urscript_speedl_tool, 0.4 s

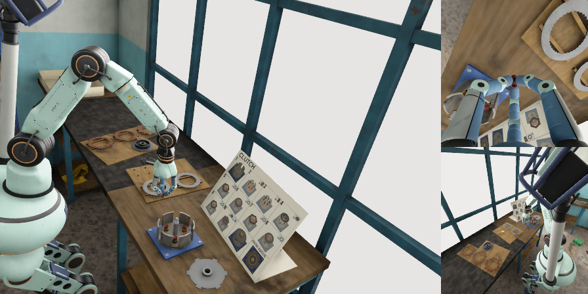R -109 822 1083, -1 100 0, 71 0 70, 8, tips 0 -12 146, 10 5 146, -11 6 146. Base. Camera 922, 7 48 88, 99 -15 0

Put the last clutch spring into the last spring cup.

speedl(in_tool([-0.199, -0.118, -0.024, -0.02, 0.01, 0.25]), a=5)
rq_move(255)
set_thumb([0.000, 0.000, 0.000])
set_index([0.000, -0.002, 0.000])
set_middle([0.002, -0.002, 0.000])
set_base([0.000, 0.000, 0.000])
